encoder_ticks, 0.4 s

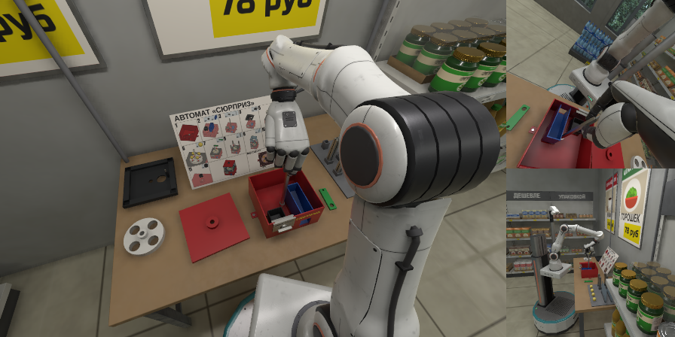R joints -22 17 90 -52 141 129, 448 148 231, 0 1 -100, -95 -32 -1, 1, tips 22 51 176, 22 84 178, 10 63 94, -14 57 83, -31 58 75. Torso joints 428. Base. Camera 17 172 722, 63 12 -77, 19 -98 0
1796,2245,3068,1458,3653,3512,1,22,51,176,22,84,178,10,63,94,-14,57,83,-31,58,75,428,0,0,2048

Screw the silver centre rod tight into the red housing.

1657,2149,3193,1303,3470,3196,5,22,49,176,21,87,178,10,63,94,-14,58,83,-30,58,75,428,0,0,2048
